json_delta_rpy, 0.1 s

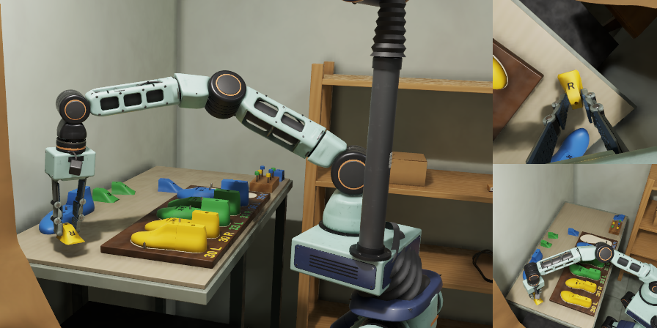R 540 446 82, 12 1 -99, 25 97 4, 29. Base. Camera -472 1195 507, 55 -81 -22, -82 -57 3

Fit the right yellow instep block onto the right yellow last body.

{"arm": {"position": {"x": -6.2, "y": -10.1, "z": 2.6}, "rotation": {"roll": 0.5, "pitch": 0.6, "yaw": -6.1}, "grip": 0.00}}
